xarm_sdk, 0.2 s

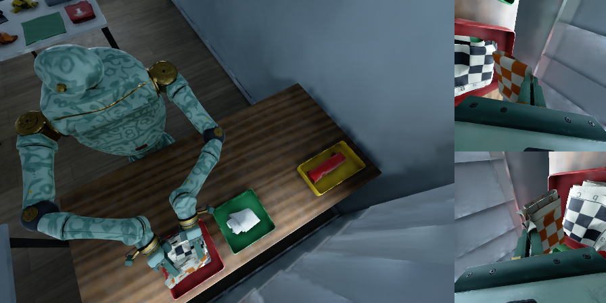R 737 -48 187, 80 17 -58, -58 -7 -81, 6. L 731 50 190, 81 -18 -55, 57 8 82, 3. Base. Camera 760 150 1005, -36 21 -91, 50 87 0
right.set_servo_cartesian([736.8, -48.2, 187.3, -125.5, 2.4, -79.8])
right.set_gripper_position(43)
left.set_servo_cartesian([731.4, 50.2, 189.7, 124.2, 9.5, 84.0])
left.set_gripper_position(27)
base.move(0.0, 0.0, 0.0)

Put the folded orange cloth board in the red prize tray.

right.set_servo_cartesian([747.7, -48.9, 175.3, -124.0, 2.1, -79.7])
right.set_gripper_position(0)
left.set_servo_cartesian([742.0, 51.7, 177.7, 122.6, 9.4, 83.7])
left.set_gripper_position(0)
